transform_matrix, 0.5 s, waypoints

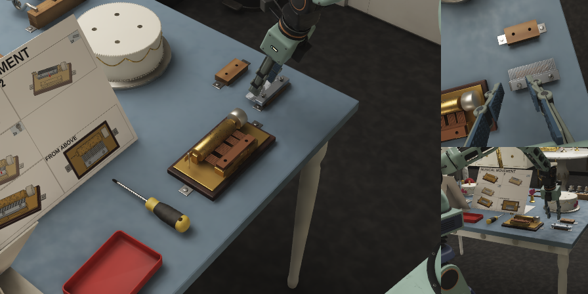R 677 -187 859, 32 6 -94, 20 -98 0, 45. Base. Camera -134 626 1859, 52 -44 -73, -64 -77 1
matrix: 0.925 0.204 0.321 0.677 0.194 -0.979 0.064 -0.187 0.328 0.003 -0.945 0.859; gripper: 0.045
base: 0.000 0.000 0.000

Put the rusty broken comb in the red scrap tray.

matrix: 0.927 0.204 0.315 0.624 0.196 -0.979 0.056 -0.101 0.320 0.010 -0.947 0.900; gripper: 0.127
